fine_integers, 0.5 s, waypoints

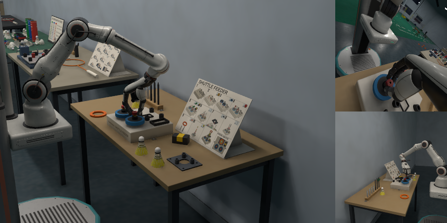R 496 -173 130, 0 -1 -100, -59 81 -1, 23, tips 22 44 176, 33 88 177, 9 88 178, -14 60 80, -31 60 72. Base. Camera -409 -1990 875, 49 80 -35, 86 -52 0
49603,-17327,13022,-9665,29884,-95,2261,2167,4408,17631,3340,8796,17731,920,8804,17750,-1408,6026,7982,-3128,5984,7225,0,0,0

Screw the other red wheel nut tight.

49589,-17142,13023,-17166,26242,11,3765,2128,3552,17593,3333,9569,17721,920,9634,17794,-1408,5876,8382,-3078,5784,7675,3,6,0
